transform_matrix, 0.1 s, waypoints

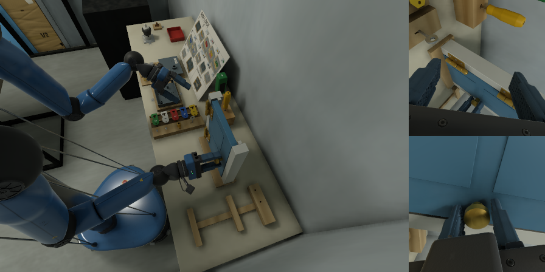R 499 -287 169, 95 -31 -1, 12 34 93, 39. L 543 37 213, 52 -67 -53, 46 -30 84, 94. Base. Camera 266 -491 862, 31 39 -86, 82 -58 3
right matrix: 0.282 0.123 0.951 0.499 0.890 0.336 -0.308 -0.287 -0.357 0.934 -0.015 0.169; gripper: 0.039
left matrix: 0.719 0.460 0.521 0.543 0.678 -0.302 -0.670 0.037 -0.151 0.835 -0.529 0.213; gripper: 0.094
base: 0.000 0.000 0.000

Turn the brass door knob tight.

right matrix: 0.064 0.299 0.952 0.498 0.242 0.921 -0.306 -0.287 -0.968 0.250 -0.014 0.169
left matrix: 0.719 0.462 0.519 0.543 0.678 -0.304 -0.669 0.036 -0.151 0.833 -0.532 0.212
base: 0.000 0.000 0.001
